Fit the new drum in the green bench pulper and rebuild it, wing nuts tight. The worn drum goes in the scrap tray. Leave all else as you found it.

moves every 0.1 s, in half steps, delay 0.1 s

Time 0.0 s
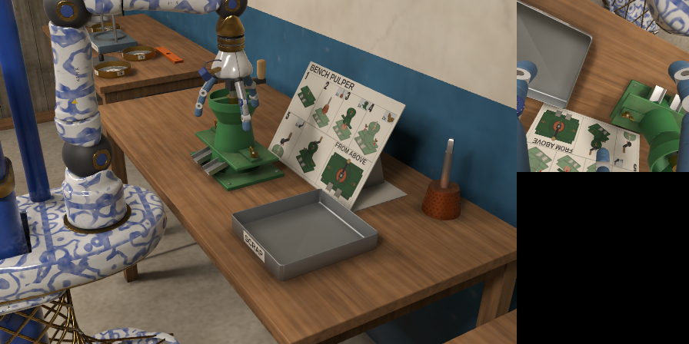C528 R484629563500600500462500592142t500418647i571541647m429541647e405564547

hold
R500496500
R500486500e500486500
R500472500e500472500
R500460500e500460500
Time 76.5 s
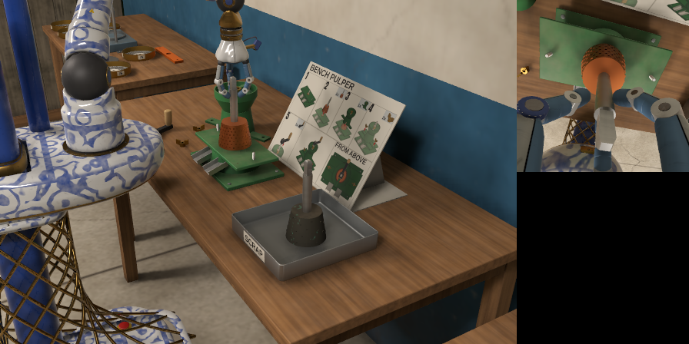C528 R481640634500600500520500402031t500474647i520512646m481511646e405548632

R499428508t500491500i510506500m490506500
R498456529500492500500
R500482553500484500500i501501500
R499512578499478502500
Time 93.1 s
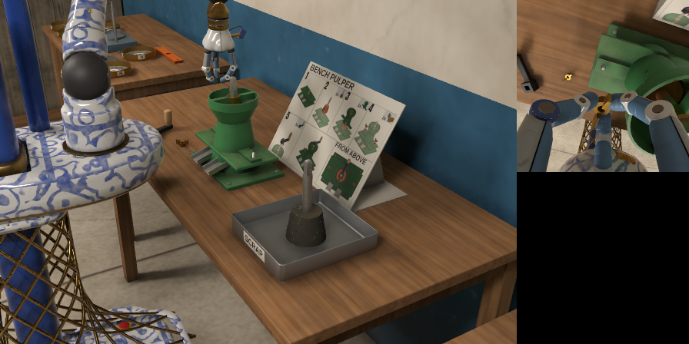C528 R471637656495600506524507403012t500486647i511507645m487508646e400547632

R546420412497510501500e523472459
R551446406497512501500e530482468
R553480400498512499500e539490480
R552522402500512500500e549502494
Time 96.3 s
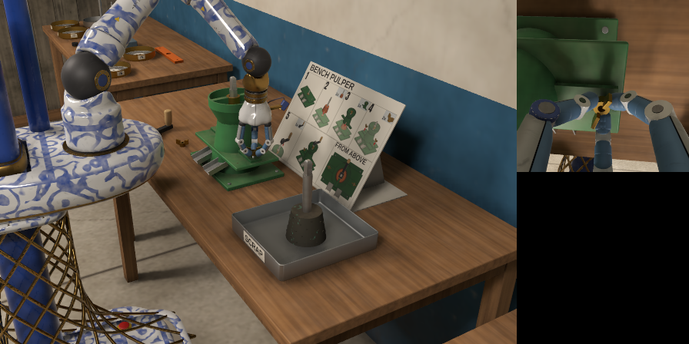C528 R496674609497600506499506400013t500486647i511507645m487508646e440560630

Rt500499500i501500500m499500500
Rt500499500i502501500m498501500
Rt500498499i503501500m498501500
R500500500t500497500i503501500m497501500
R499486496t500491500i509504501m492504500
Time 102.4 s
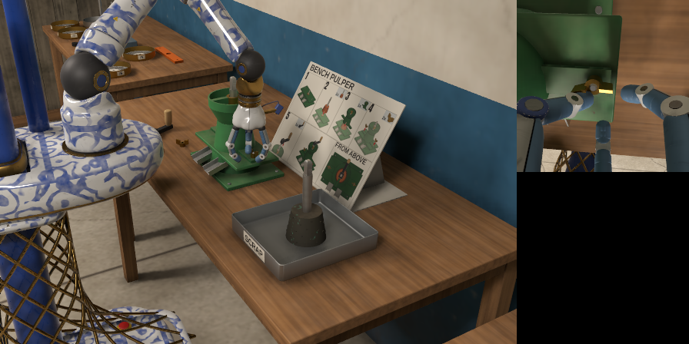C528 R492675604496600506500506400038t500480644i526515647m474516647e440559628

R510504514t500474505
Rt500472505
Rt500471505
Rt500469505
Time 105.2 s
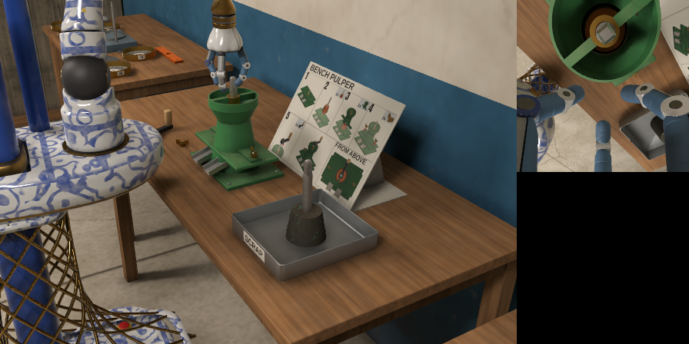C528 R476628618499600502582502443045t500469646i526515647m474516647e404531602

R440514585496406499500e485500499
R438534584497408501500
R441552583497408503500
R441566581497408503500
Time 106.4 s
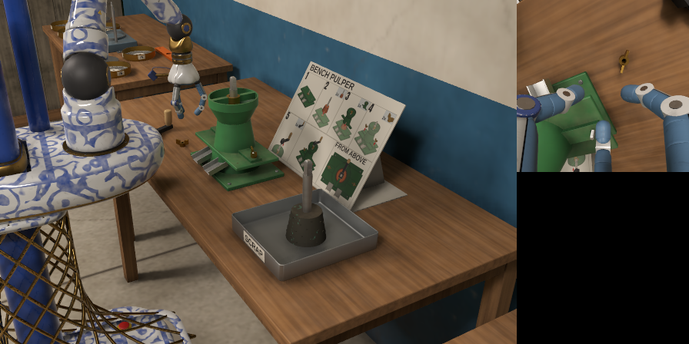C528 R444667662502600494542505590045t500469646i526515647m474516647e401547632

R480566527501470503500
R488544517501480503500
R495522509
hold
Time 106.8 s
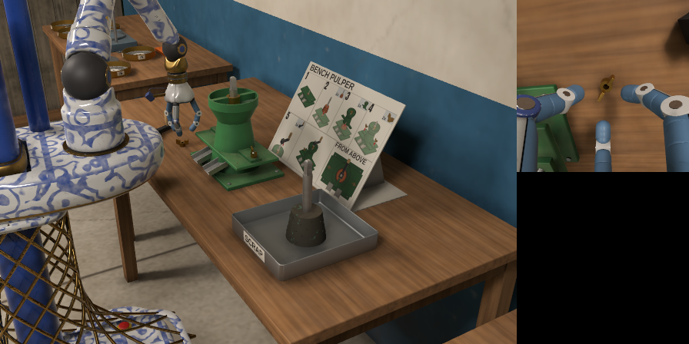C528 R439685670502600493514507599045t500469646i526515647m474516647e404556641

hold
hold
hold
hold
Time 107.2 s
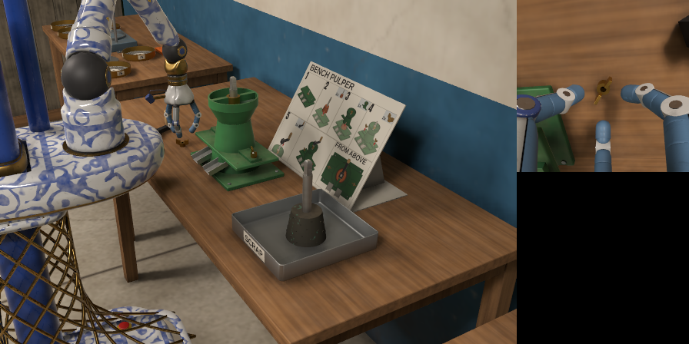C528 R438686670502600493513506599045t500469646i526515647m474516647e404557641

R501502498
R501502498500498500500
hold
hold
R500510500t500504500i495497500m504497500
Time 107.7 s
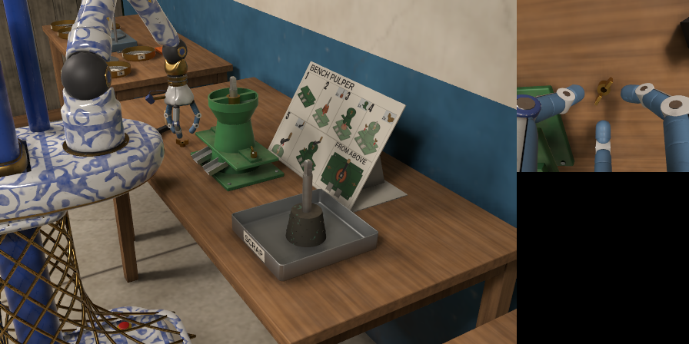C528 R439686670502600493512506599045t500469646i526515647m474516647e404557641

R500522500
R499534497500502500500t500504500m504497500e502524518
R499540497t500504500i495497500m504497500
R498536499t500504500i495497500m504497500
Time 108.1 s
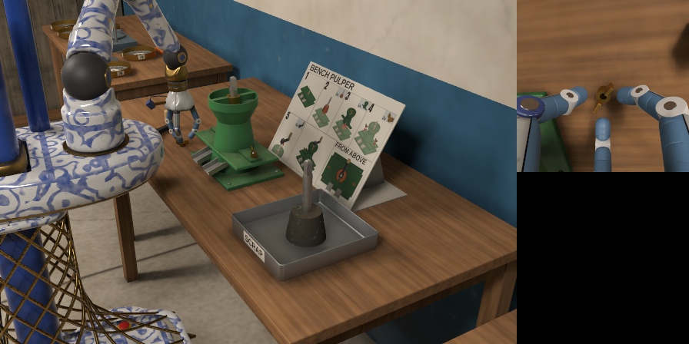C528 R438692670502600493513507599036t500473646i522513647m478513647e405560644

R498526499t500504500i495497500m505498500
Rt500504500i495497500m505498500
Rt500504500m505498500
Rt500504500i497498500m504497500
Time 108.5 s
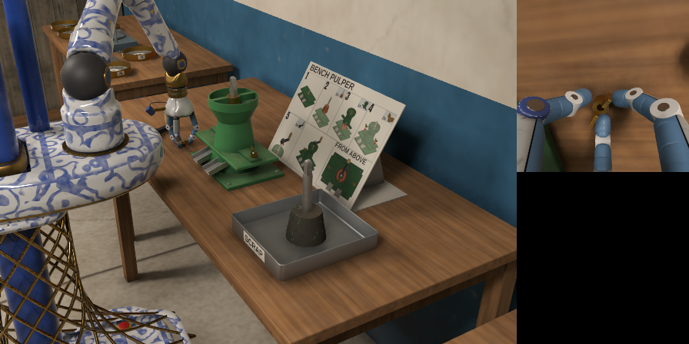C528 R438695670502600494513506599026t500478646i517510646m482510647e406563646

R501506498t500505500i496498500m504497500
Rt500505500m504497500
Rt500505500i497498501m504498500
Rt500499500i501501501m504498500
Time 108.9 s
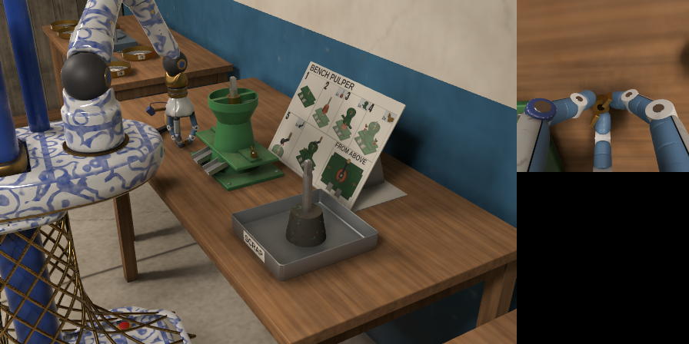C528 R438695670502600494513506599016t500483647i513507646m486508647e406563646

Rt500503499i498499499m503498499
Rt500507496i493496496m508495495
Rt500512495i488493494m512493493
Rt500512495i487493493m513492493
Rt500511495
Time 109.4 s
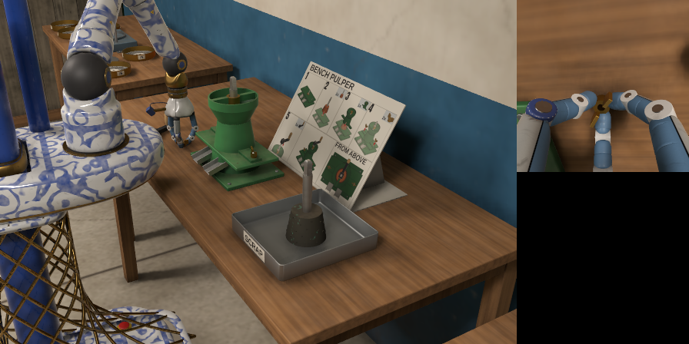C528 R438696670502600494513506599013t500484646i512507645m488507646e406563646

Ri489493494
R501500498m512492493
R501496498
R501484498
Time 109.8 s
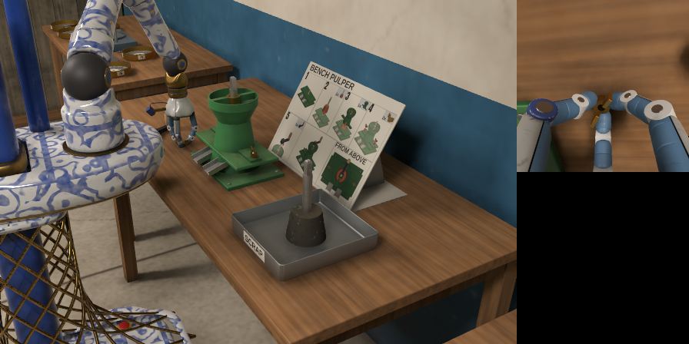C528 R438695670502600494513506599013t500484646i511507645m488507646e406563646

R505470498
R520450499500496500500
R537432498500494500500
R556418497500492500500
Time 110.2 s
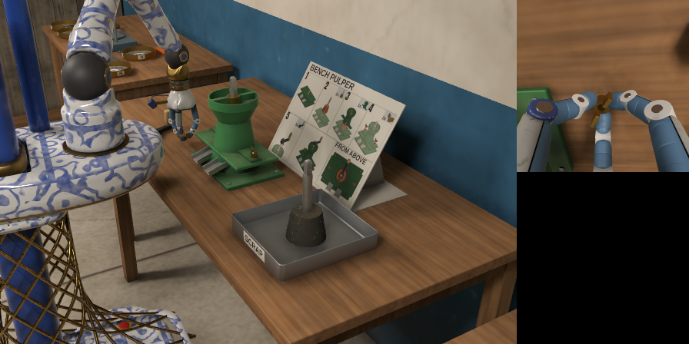C528 R441687670502600494511506599013t500484646i511507645m488507646e406559643

R572416496500490500500
R580420495500488500500e523472470
R581432489498488499500
R569454474498492499500
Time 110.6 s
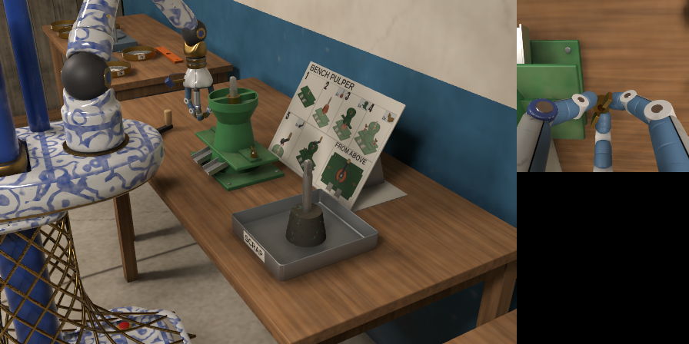C528 R456670668503600494504506600013t500484646i511507645m488507646e410551635

R557476459500494500500
R538492458
R522500468
R511502483
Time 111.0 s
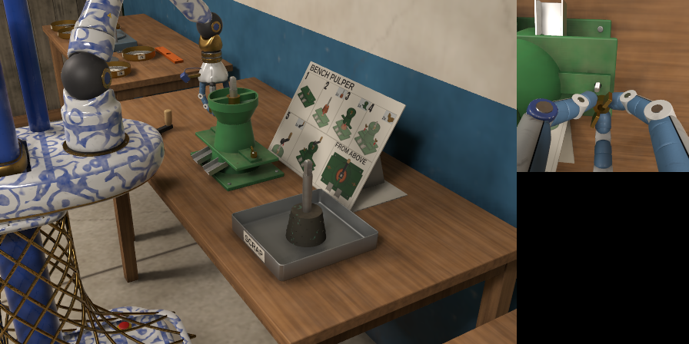C528 R467666661503600494500506600013t500484646i511507645m488507646e416548630

hold
R500500500498500499500
hold
hold
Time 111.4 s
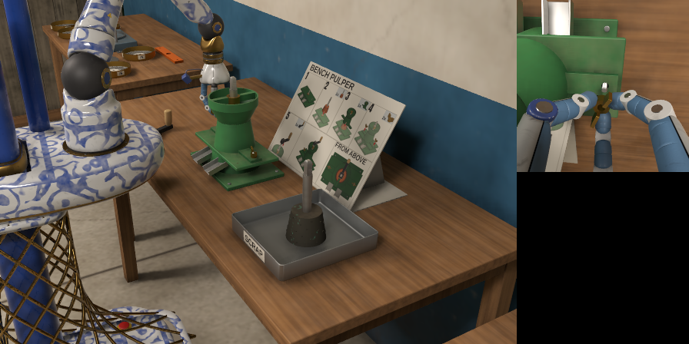C528 R467666659503600494500506600013t500484646i511507645m488507646e417548630

R500512500
R498524499
R498528499
R501524498
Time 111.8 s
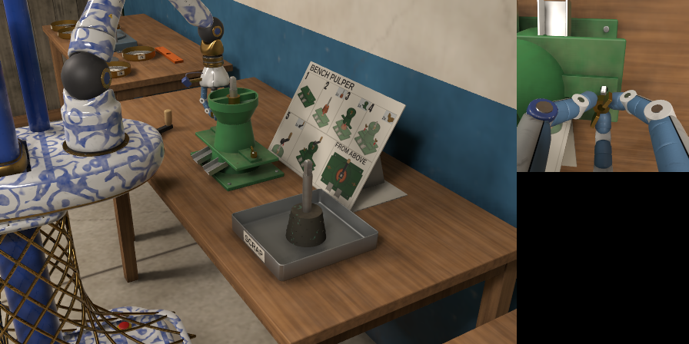C528 R467669659503600493500507600013t500484646i511507645m488507646e417549631

R500518500
R500514500
R500510500
R500508500
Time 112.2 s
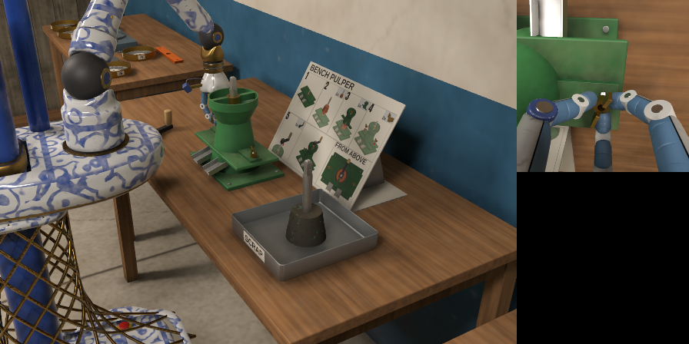C528 R467673659503600493500507600013t500484646i511507645m488507646e419552633

R500506500m511491493
hold
hold
hold
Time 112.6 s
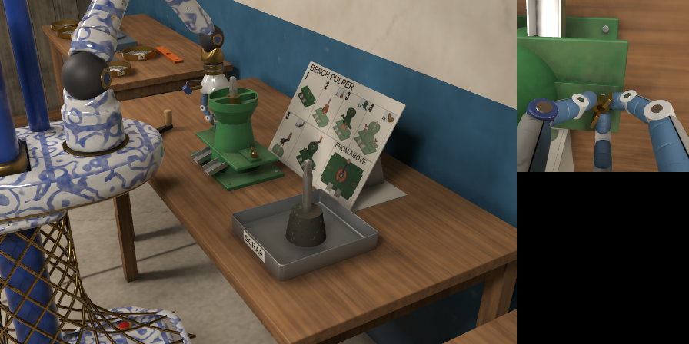C528 R467674660503600493500507600013t500484646i511507645m488507646e419552634

R500502500t500505498i494496497m506495497
R500506500t500501500i500499500m501500500
R500506500t500499500i501500500m499501500
Rt500499500i501501500m499501500
Rt500498499i502501499m498501499
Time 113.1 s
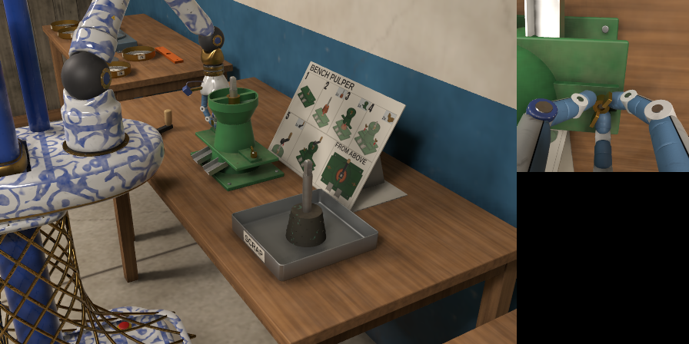C528 R467675660503600493500507600015t500483647i512507646m487508646e420553634

R500498500t500497500i503501500m497501500
R499486502t500491499i509505500m491505500
R499472508t500488500i512507501m488507501
R499468525t500491500
R500472540e484504509
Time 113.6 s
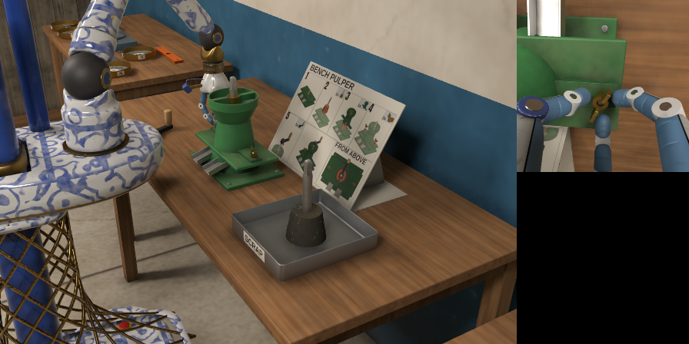C528 R467672660503600494500506600032t500474646i520511646m480512646e419551633

R500486549i503502500e487516519
R500500549
R500520534
R502532518
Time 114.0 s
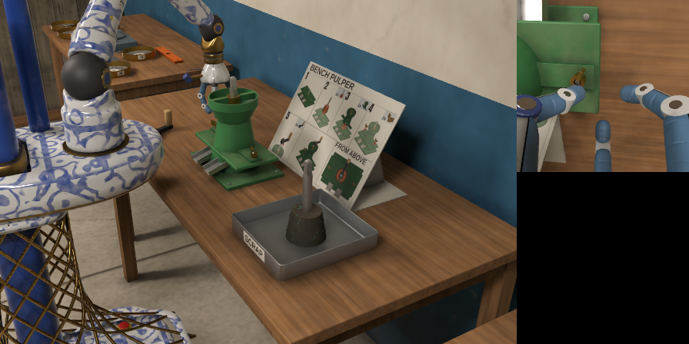C528 R467669668503600493500507600044t500470647i526515646m474515647e416554636

R507528505
R514516497
R525506483
R530500470
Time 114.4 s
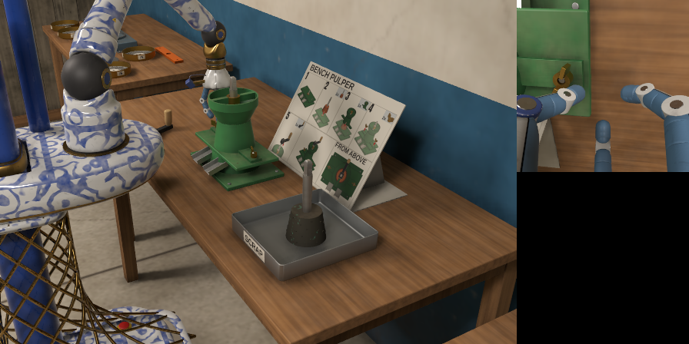C528 R469674672503600493500507600045t500470647i526515646m474515647e419558639

R515498459
R493500453
R470500464t500497501
R456500480t500496501
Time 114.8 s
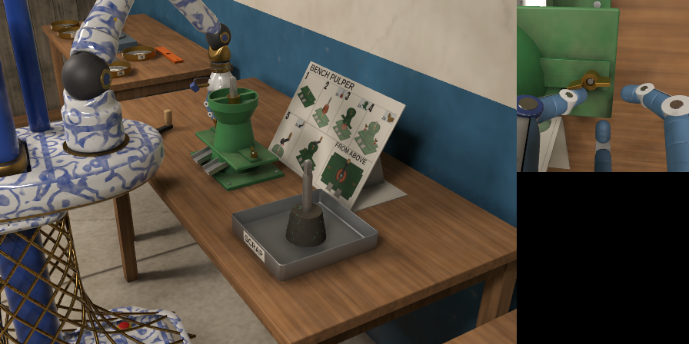C528 R472675664503600494500506600043t500472646i526515646m474515647e421556636

R454500505
R461500526
R479500541t500499500e480514520
R500500547t500501500
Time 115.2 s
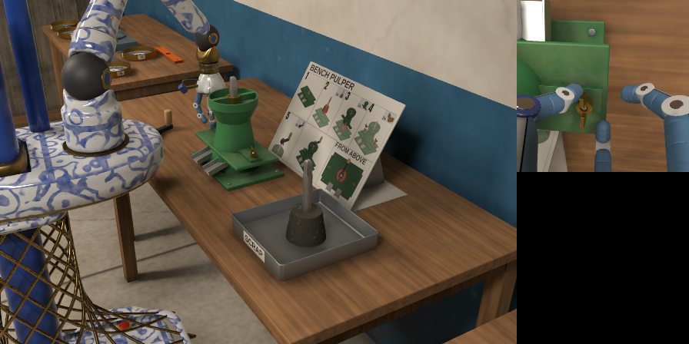C528 R463675664503600494500506600047t500467647i526515646m474515647e416553635

R526500539t500503499
R542502524t500505499
R547500500
R544500478t500505499
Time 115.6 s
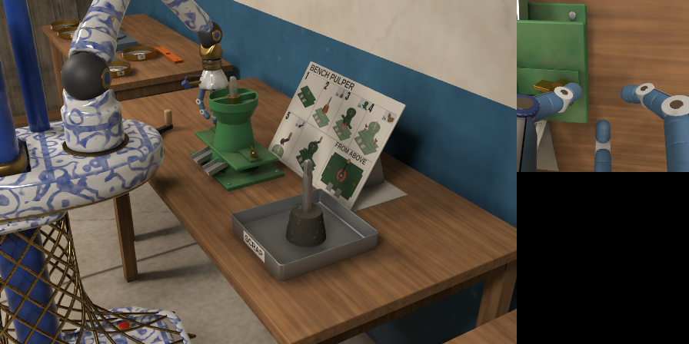C528 R467675672503600493500507600047t500467647i526515646m474515647e418558639

R528500459
R505500451
R480500457t500497501
R462500469t500496501
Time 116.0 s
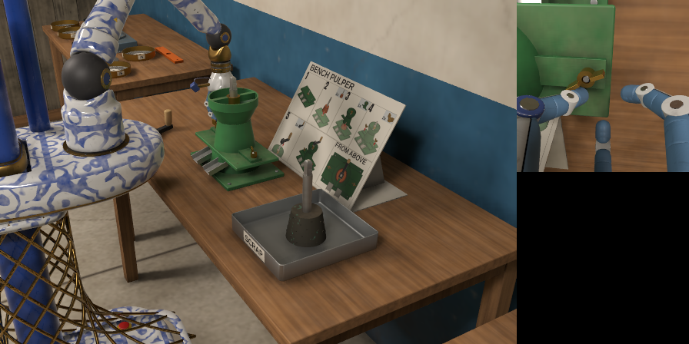C528 R472675665503600494500506600042t500474645i526515646m474515647e421556637

R453500494t500495501
R455500518t500496501
R469500538t500497500e475508517
R491500548e486518522
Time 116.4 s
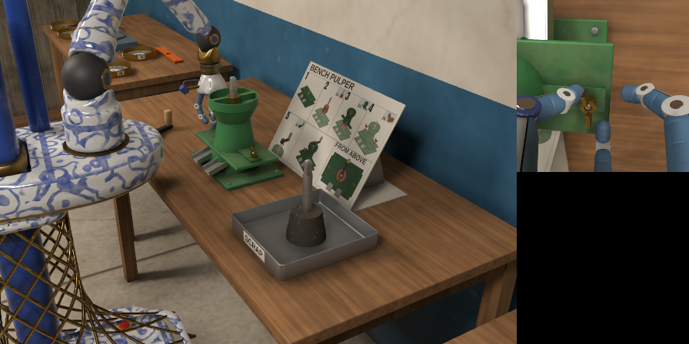C528 R465675662503600494500506600045t500469647i526515646m474515647e417553635

R516500544t500502500e505524521
R535500532t500504499e518522515
R545500510t500506499e527516508
R547500487t500506499e529508497
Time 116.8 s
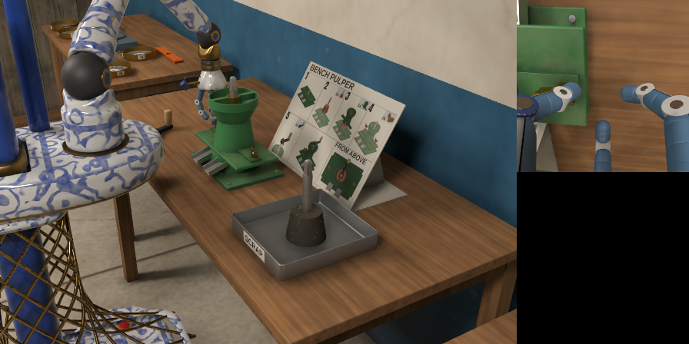C528 R465675672503600493500507600048t500465647i526515646m474515647e417558639

R534500465e522494487
R517500453e513484481
R492500452e499478480
R469500461t500496501e485476484
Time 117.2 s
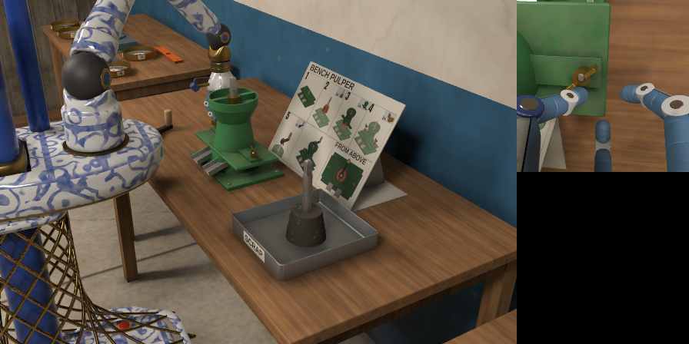C528 R472675667503600493500507600042t500474646i526515646m474515647e421557638

R455500484e476482491
R453500507t500496501e472492501
R464500530t500497500
R482500545
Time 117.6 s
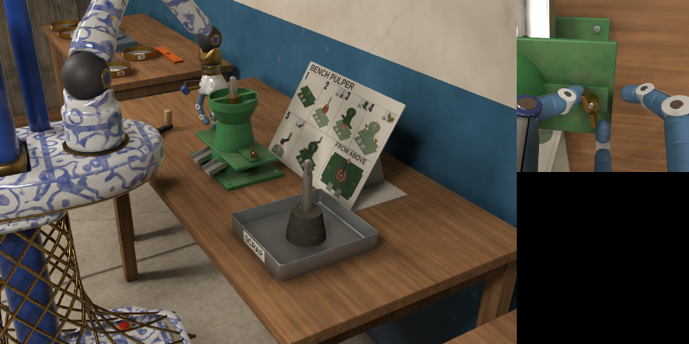C528 R465675663503600494500506600045t500469647i526515646m474515647e417553635

R507500547
R526500539t500503499
R542500519t500505499
R547502498
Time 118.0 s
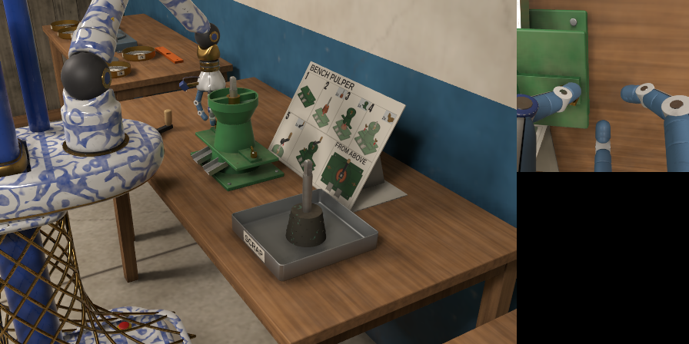C528 R465675671503600493500507600048t500465647i526515646m474515647e416557639

R539500474t500504500
R526500458t500502500
R509500458
R497500467t500497501
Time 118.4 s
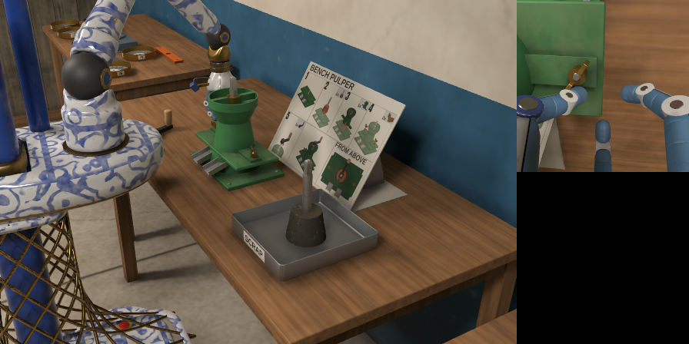C528 R472675669503600493500507600043t500473646i526515646m474515647e421558638

R491500478t500494502
R489500483t500491503
R488502485t500488503
R488502487t500486503
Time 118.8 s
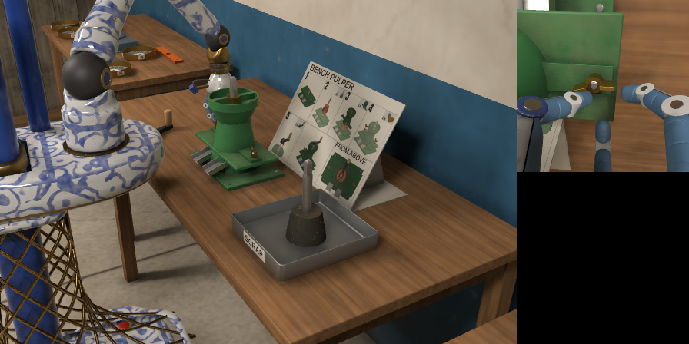C528 R472675664504600494500506600039t500478644i526515646m474515647e421555636

R488502487t500484504
Rt500482504
Rt500480504
Rt500478505
